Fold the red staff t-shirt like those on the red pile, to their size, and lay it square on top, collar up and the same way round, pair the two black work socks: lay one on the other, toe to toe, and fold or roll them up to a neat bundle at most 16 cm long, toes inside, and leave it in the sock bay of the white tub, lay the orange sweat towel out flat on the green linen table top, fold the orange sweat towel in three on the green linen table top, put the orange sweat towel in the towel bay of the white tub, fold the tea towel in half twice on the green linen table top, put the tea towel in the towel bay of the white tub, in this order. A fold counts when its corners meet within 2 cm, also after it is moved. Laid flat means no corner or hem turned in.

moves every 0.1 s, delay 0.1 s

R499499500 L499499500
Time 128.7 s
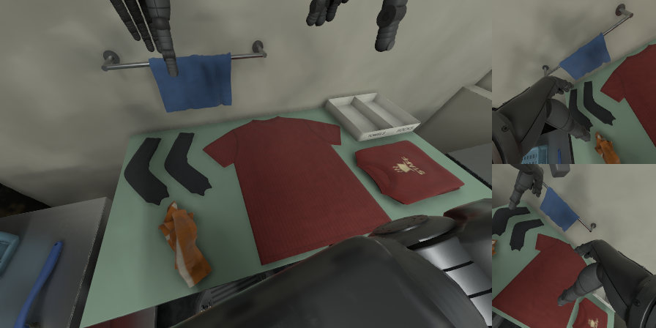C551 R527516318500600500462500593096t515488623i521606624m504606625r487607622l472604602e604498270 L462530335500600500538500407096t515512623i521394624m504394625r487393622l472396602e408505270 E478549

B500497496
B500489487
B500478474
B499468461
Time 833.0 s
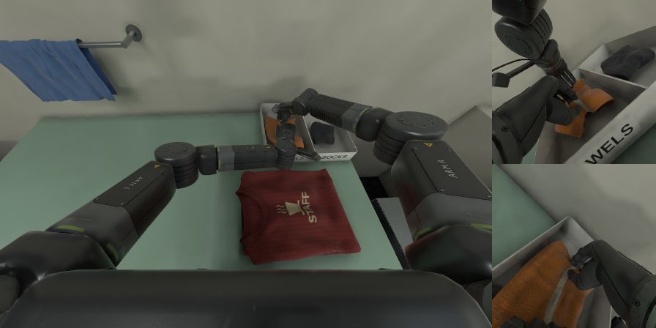C557 R539641403499600506478494597007t517541621i520563625m504563625r487560622l472561609e582570311 L540635371512588547478548415006t518459622i521437626m504438626r488444622l473443609e453591308 E500554

Ri500484495m500492497r500498499e502498500
R500502496r500497499
Rm500491497l500499500
Rt501520491
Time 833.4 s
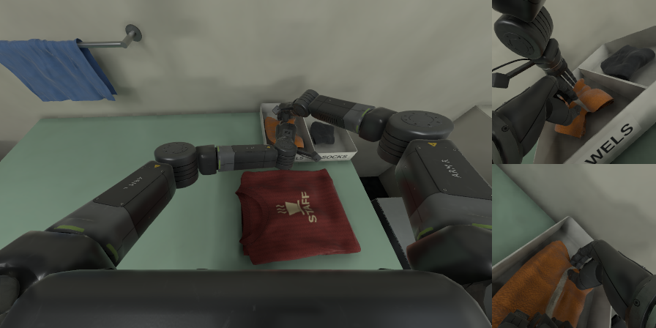C557 R539641402499600507477493597006t517541622i521563625m504563625r487559622l472559609e583569311 L540635371511588547478548415006t518459622i521437626m504438626r488444622l473443609e453591309 E500554

Ri499483494
Rm501491497r501498500l500499500
hold
hold
Rr500498499
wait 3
R500501498 L499498499
R500499498r500498500 L499496499
R500494498t502521490 L499492500
R500490498m501491496 L499488500
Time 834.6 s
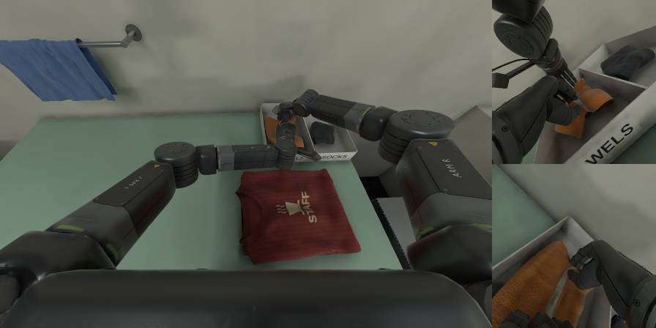C557 R539641402499600507477493597006t517541622i521562625m504562625r487557622l472558609e583569311 L540635371511588547478548415006t518459622i521437626m504438626r488444622l473443609e453590309 E500554

R500485499i499483494l500499500 L499486499
R500483500 L499485498
R499481500 L499484499
R498482500i500483494m500491497 L499484500
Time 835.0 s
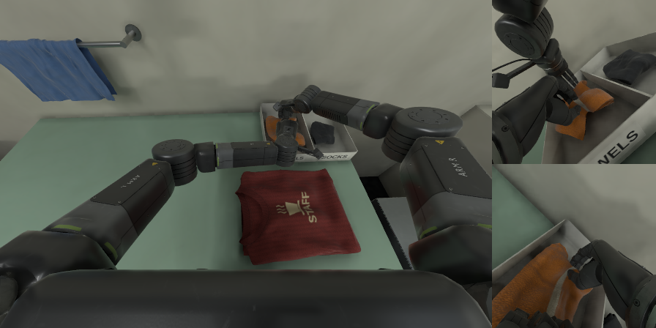C557 R539637402499600506478494597006t517541622i520562626m504561625r487556622l472557609e584566310 L540631371511588547478548415006t518459622i521437626m504438626r488444622l473443609e452589309 E500554

R499483500 L499484499
R500483500t502522490r500498499 L499485499
R499482499i499482494m500491496 L499485499
R499482498l500499500 L499484499e499491504
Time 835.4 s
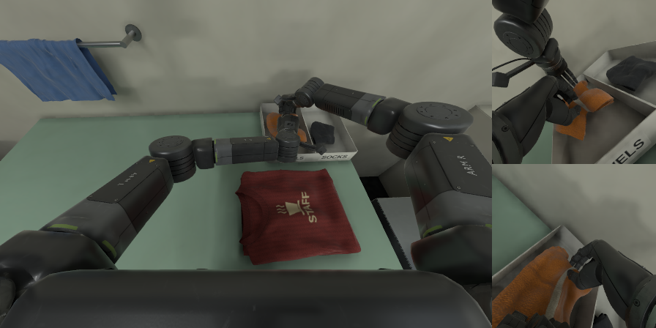C557 R539630402499600506477494597006t517541622i521561626m504561626r487556622l472557609e585564310 L540625371511588547478548415006t518459622i521437626m504438626r488444622l473443609e451587310 E500554

R499482498i499482493m500490496 L499484499e499490504
R499483499t502523489r501498500 L499485499e499491504
R499483499 L499485499
R499483499t502524489 L499484499
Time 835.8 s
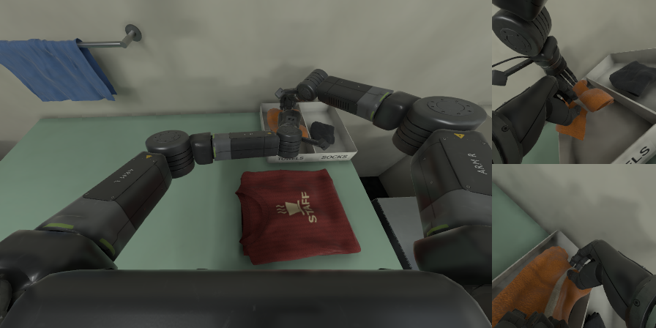C557 R539624402499600506478494597005t517540622i521561626m503560625r487555622l472556609e587561310 L540620371512588547478548415006t518459622i521437626m504438626r488444622l473443609e451584312 E500554

R499482499e501489500 L499484499
R499483499 L499484498
R499483499i499482493m501490496l500499500 L499484498
R499483499 L499485498
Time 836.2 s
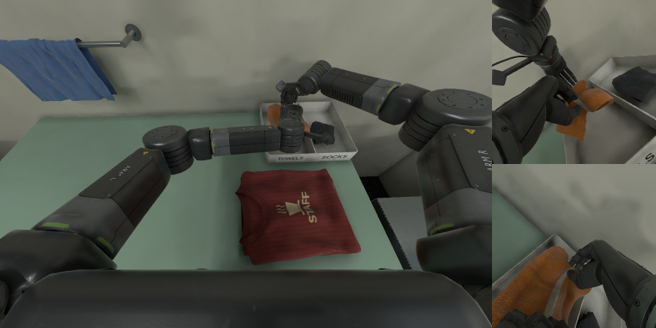C557 R539618402499600506477494597005t517540623i521561626m503560626r488554622l472556609e587557310 L540614371512588547478548415006t518459622i521437626m504438626r488444622l473443609e450581313 E500554

R499484498 L500486499
R499485498 L500487499
R499488499 L500489499
R499492499 L499493499
